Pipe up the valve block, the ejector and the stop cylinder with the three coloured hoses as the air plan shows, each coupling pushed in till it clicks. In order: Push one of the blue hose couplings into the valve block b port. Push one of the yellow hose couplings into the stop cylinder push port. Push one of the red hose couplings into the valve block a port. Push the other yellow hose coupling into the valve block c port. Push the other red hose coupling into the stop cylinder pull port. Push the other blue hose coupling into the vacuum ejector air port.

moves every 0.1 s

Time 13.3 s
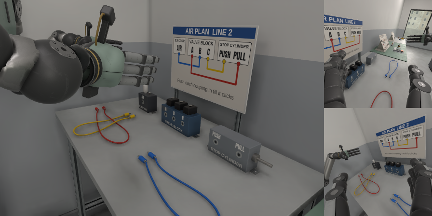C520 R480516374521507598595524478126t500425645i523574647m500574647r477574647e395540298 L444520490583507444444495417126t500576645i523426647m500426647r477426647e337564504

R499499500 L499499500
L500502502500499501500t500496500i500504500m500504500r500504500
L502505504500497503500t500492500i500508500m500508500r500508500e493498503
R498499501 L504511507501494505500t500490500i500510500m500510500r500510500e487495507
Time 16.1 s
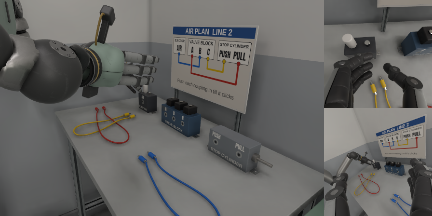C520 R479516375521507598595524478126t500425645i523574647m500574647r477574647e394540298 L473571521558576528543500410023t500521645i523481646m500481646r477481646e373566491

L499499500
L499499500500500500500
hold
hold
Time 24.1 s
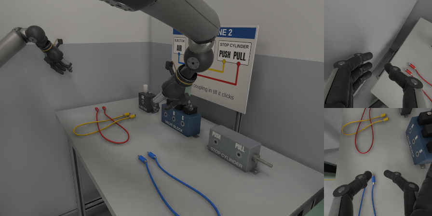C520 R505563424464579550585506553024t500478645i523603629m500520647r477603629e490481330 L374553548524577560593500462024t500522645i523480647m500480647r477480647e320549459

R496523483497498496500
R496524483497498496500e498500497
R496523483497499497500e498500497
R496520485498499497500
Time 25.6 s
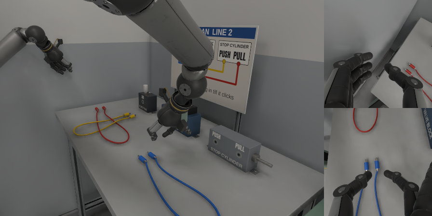C520 R503581413468584543583502556024t500478645i523602629m500520647r477602630e488483327 L374553548524577560593500462024t500522645i523480647m500480647r477480647e320549459

R497497499
hold
hold
R496508502
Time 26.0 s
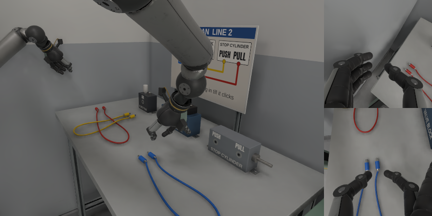C520 R503580413468584543583502556024t500478645i523602629m500520647r477602630e488482327 L374553548524577560593500462024t500522645i523480647m500480647r477480647e320549459

R493519505499500499500
R490527508499501499500
R490531510
R491530508
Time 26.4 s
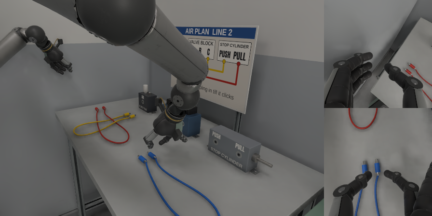C520 R500592416469585543583503555024t500478645i523602629m500520647r477602629e485494330 L374553548524577560593500462024t500522645i523480647m500480647r477480647e320549459

R494524505
R497518502
R498514500
R498507499
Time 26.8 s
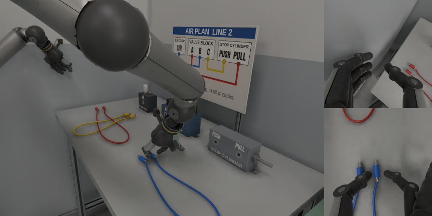C520 R499601417469585543583503555024t500478645i523602629m500520647r477602630e483502333 L374553548524577560593500462024t500522645i523480647m500480647r477480647e320549459

hold
hold
hold
R500500499t500504500m500496500
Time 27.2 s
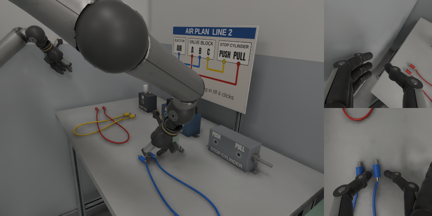C520 R499601417469585543583502555024t500478645i523602629m500520647r477602630e483503333 L374553548524577560593500462024t500522645i523480647m500480647r477480647e320549459

R500502498t500505500m500494500
Rt500505500
Rt500505500m500494500
Rt500505500m500494500
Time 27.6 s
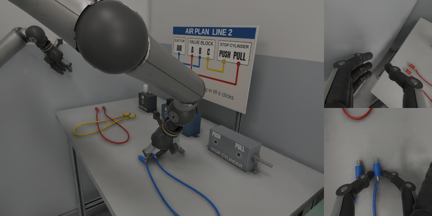C520 R499602417469585543583502555013t500483645i523602629m500514647r477602630e483503333 L374553548524577560593500462024t500522645i523480647m500480647r477480647e320549459

Rt500505500m500494500
Rt500507497m500490495
R499499500t500519491i500497502m500472484r500497502
R499491500t500529483i500494505m500458470r500494505
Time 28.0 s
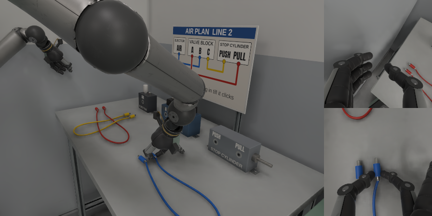C520 R499602417469585543583503555008t500485645i523600631m500512646r477600631e483503333 L374553548524577560593500462024t500522645i523480647m500480647r477480647e320549459

R499479500500501500500t500525486i500494505m500463476r500494505
R498466503500503500500t500519491i500494505m500472484r500494505
R497459509500505500500t500513494i500494505m500478489r500494505
R496465521500510499500i500493505r500493505
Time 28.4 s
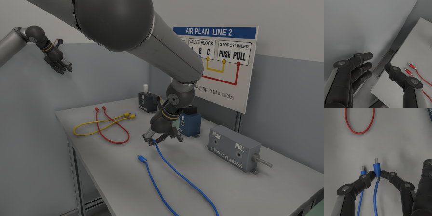C520 R499588420472585544587502550008t500486644i523594637m500512646r477594637e485494329 L374553548524576560592500462024t500522645i523480647m500480647r477480647e320549459

R495477532500516499500i500493505r500493505
R494486535500519499500i500496503r500496503
R495491533500519499500i500497502r500497502
R496495527500519499500i500499500r500499500
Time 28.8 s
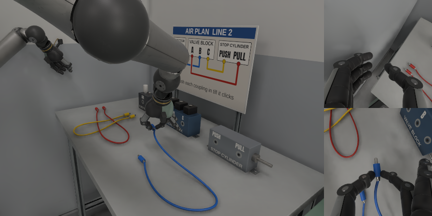C520 R498582435487586550597501524008t500485644i523588641m500512646r477588641e484499330 L374553548524577560593500462024t500522645i523480647m500480647r477480647e320549459

R495497523500519499500
R495498520500519499500i500499500r500499500
R496498518500518498500i500496502r500496502
R496499517500518498500i500494503r500494503
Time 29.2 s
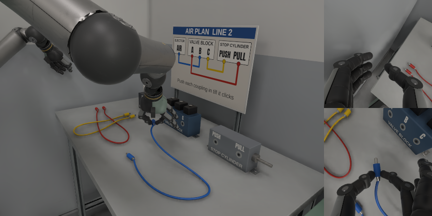C520 R497582443503586551600499496008t500485644i523585642m500512646r477585642e481507333 L374553548524577560593500462024t500522645i523480647m500480647r477480647e320549459

R496500516500519499500
R496501515500519499500i500495502r500495502
R496501514500519499500
R496501514500519499500i500496502r500496502
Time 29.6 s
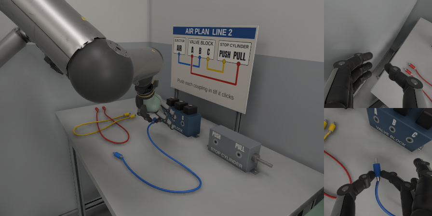C520 R496583450518586548595499468008t500485644i523579644m500512646r477579644e477516338 L374553548524577560593500462024t500522645i523480647m500480647r477480647e320549459

R497501514499519498500e482532521
R497501514499519498500e472540524
R497501514500519499500t500516492m500476487e466542526
R497501513500519499500t500519491m500471484e464538527
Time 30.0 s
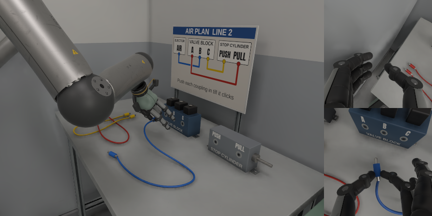C520 R495584456531586541582497443008t500486644i523577645m500512646r477577645e467531347 L374553548524577560592500462024t500522645i523480647m500480647r477480647e320549459

R498502513499519498500t500522488m500467480e466531526
R499503514499519498500t500525486m500463476e473522524
R499504514500519499500t500528484m500460472e486513521
R502507516500518499500t500530482m500456467e501504520
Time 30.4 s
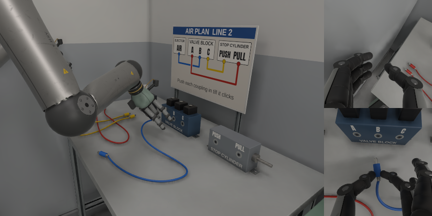C520 R495586462542585530563496422007t500486644i523577645m500512646r477577645e455541358 L374553548524577560592500462024t500522645i523480647m500480647r477480647e320549459

R506509517500517498500t500527484m500459471e510498521
R511512515500510499500t500522488i500499500m500465478r500499500e511496518
R513512510500503499500t500525486m500462474e508496513
R509507505t500520490i500498500m500468481r500498500e504497507
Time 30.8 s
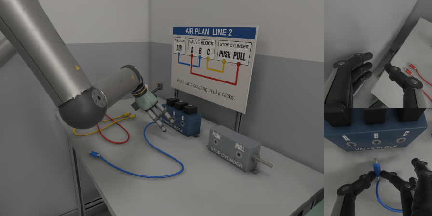C520 R500591468547585523552494415007t500487644i523576646m500512646r477576646e458540365 L374553548524577560593500462024t500522645i523480647m500480647r477480647e320549459

Rt500519491i500499500m500469482r500499500
Rm500470483
Rt500513495m500478489
R500499500t500513494i500501500r500501500
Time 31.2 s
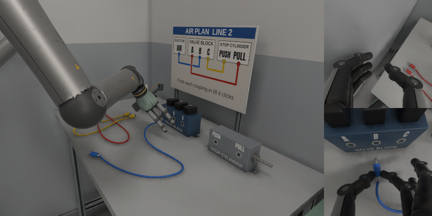C520 R500591468547585524553495415008t500486644i523575646m500512646r477575646e458540365 L374553548524577560593500462024t500522645i523480647m500480647r477480647e320549459

hold
Ri500502500r500502500
hold
hold
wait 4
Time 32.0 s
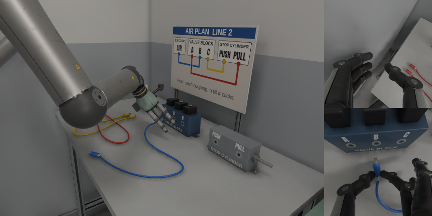C520 R501591468547585524553495415008t500485644i523578646m500512646r477578646e459540365 L374553548524577560593500462024t500522645i523480647m500480647r477480647e320549459

R506499503499503501500
R513500507499504502500e493505518
R515500508499503501500e493505518
R511500506499502501500t500516493m500476487
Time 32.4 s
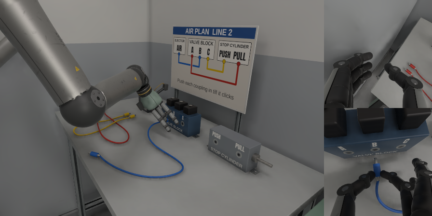C520 R505592470546586521549494413008t500485644i523578646m500512646r477578646e456542370 L374553548524577560593500462024t500522645i523480647m500480647r477480647e320549459

R506498503500502500500t500514494m500478489
R502498500
hold
R499499499
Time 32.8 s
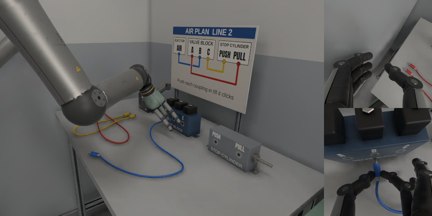C520 R507592471547586520548494412008t500486644i523578646m500512646r477578646e456542372 L374553548524577560592500462024t500522645i523480647m500480647r477480647e320549459

hold
hold
R500499500
R500500500
hold
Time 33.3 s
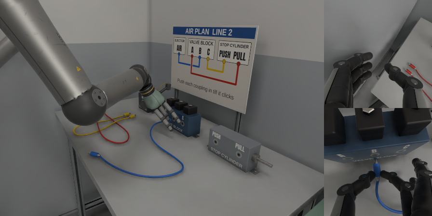C520 R507592471547586520548494412008t500486644i523578646m500512646r477578646e457542372 L374553548524577560593500462024t500522645i523480647m500480647r477480647e320549459

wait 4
R500499499
hold
R502498501
R503498502
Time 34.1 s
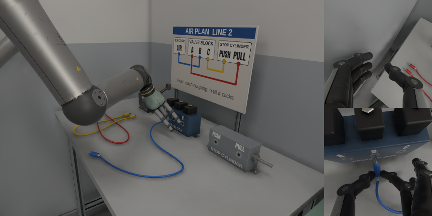C520 R508592471547586520548494412008t500486644i523578646m500512646r477578646e457542372 L374553548524577560593500462024t500522645i523480647m500480647r477480647e320549459

R503498502e496502506
R503498502
R504499503500499500500
R505498503
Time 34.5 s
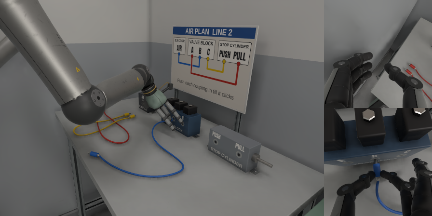C520 R509592473546586520549494413008t500486644i523578646m500512646r477578646e456542374 L374553548524577560593500462024t500522645i523480647m500480647r477480647e320549459

R505498503t500516493m500476488
R506499503t500519491m500471484
R507499504t500522489m500467480
R506499504t500525486m500463476
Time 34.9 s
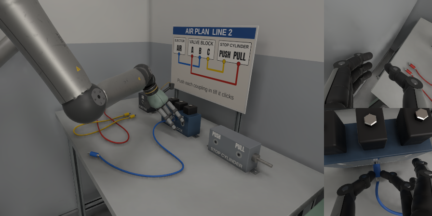C520 R511592474546586520549494413008t500486644i523578646m500511646r477578646e456542376 L374553548524576560593500462024t500522645i523480647m500480647r477480647e320549459

R506499503t500527485m500460472
R507499503t500529482m500457467
R507499504t500529483
R508498504
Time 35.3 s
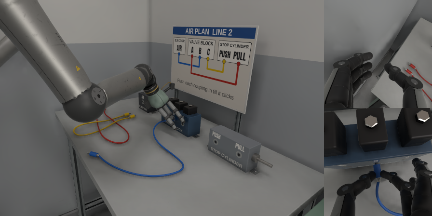C520 R511592474546587520549494413007t500487643i523578646m500512646r477578646e456542377 L374553548525576560593500462024t500522645i523480647m500480647r477480647e320549459

R508498504
R509498504
R507499504
R507498503
